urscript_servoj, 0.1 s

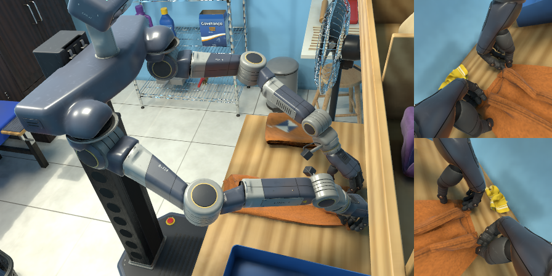R joints 7 72 -80 30 84 -44 -20, 712 -53 23, 0 0 -100, 80 60 0, 0, tips 17 40 125, 22 55 126, 8 52 127, -13 47 122, -28 48 109. L joints 15 77 -98 46 79 -38 11, 692 71 23, 0 0 -100, -91 43 0, 39, tips 15 -20 125, 21 -73 125, 4 -74 125, -12 -74 121, -27 -77 109. Torso joints 555. Base. Camera 605 -729 922, -30 70 -65, 95 30 -12
servoj([0.1232, 1.2624, -1.3962, 0.5210, 1.4710, -0.7658, -0.3453]) # right
rq_move(255) # right
set_thumb([0.017, 0.040, 0.125]) # right
set_index([0.022, 0.055, 0.126]) # right
set_middle([0.008, 0.052, 0.127]) # right
set_ring([-0.013, 0.047, 0.122]) # right
set_little([-0.028, 0.048, 0.109]) # right
servoj([0.2617, 1.3353, -1.7069, 0.7978, 1.3736, -0.6712, 0.1921]) # left
rq_move(152) # left
set_thumb([0.015, -0.020, 0.125]) # left
set_index([0.021, -0.073, 0.125]) # left
set_middle([0.004, -0.074, 0.125]) # left
set_ring([-0.012, -0.074, 0.121]) # left
set_little([-0.027, -0.077, 0.109]) # left
set_torso([0.555])
set_base([0.000, 0.000, 0.0000])

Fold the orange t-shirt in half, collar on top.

servoj([0.1228, 1.2622, -1.3959, 0.5200, 1.4713, -0.7655, -0.3458]) # right
set_thumb([0.020, 0.079, 0.102]) # right
set_index([0.019, 0.032, 0.115]) # right
set_middle([0.005, 0.038, 0.119]) # right
set_ring([-0.013, 0.048, 0.122]) # right
servoj([0.2585, 1.3289, -1.7047, 0.7882, 1.3741, -0.6666, 0.1841]) # left
rq_move(151) # left
set_middle([0.004, -0.073, 0.125]) # left
